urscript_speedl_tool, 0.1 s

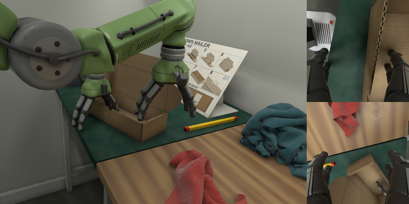R 57 251 553, 1 100 5, -96 2 -29, 126, tips 19 -74 147, 18 74 147, -18 74 147, -18 -73 147. L -163 357 681, 1 100 1, 64 -1 77, 126, tips 19 74 147, 18 -74 147, -18 -74 147, -18 74 147. Base. Camera 371, 4 38 93, 100 -9 0

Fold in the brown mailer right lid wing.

speedl(in_tool([0.069, -0.028, 0.008, -0.09, -0.05, -1.08]), a=5) # right
rq_move(0) # right
set_thumb([0.000, 0.000, 0.000]) # right
set_index([0.000, 0.000, 0.000]) # right
set_middle([0.000, 0.000, 0.000]) # right
set_ring([0.000, 0.000, 0.000]) # right
speedl(in_tool([0.000, 0.000, 0.000, 0.00, 0.00, 0.00]), a=5) # left
rq_move(0) # left
set_thumb([0.000, 0.000, 0.000]) # left
set_index([0.000, 0.000, 0.000]) # left
set_middle([0.000, 0.000, 0.000]) # left
set_ring([0.000, 0.000, 0.000]) # left
set_base([0.000, 0.000, 0.00])
